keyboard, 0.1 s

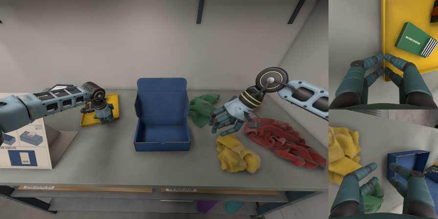R 203 361 311, -43 90 -1, -90 -43 -1, 24, tips 18 -20 131, 19 20 131, -19 20 131, -19 -20 131. L -306 487 482, -8 96 25, -29 -26 92, 0, tips 18 8 130, 19 -6 130, -19 -5 130, -19 8 131. Base. Camera 1327, 0 65 76, 100 0 0

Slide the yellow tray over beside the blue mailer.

R> x1 L> d10 r1 s15 k1
